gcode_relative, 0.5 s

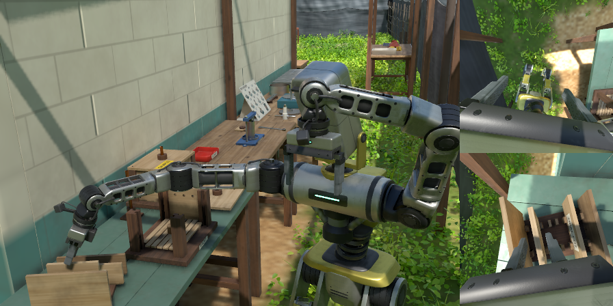R 534 -642 195, 28 -33 -90, -78 -63 -1, 38. L 334 72 510, 0 0 -100, 0 -100 0, 110. Base. Camera 1220 539 906, -75 -59 -30, -61 79 -5

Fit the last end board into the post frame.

T1 G91 G1 X0.4 Y-0.3 Z-38.7 A-0.2 B0.1 C0.2 S37.7
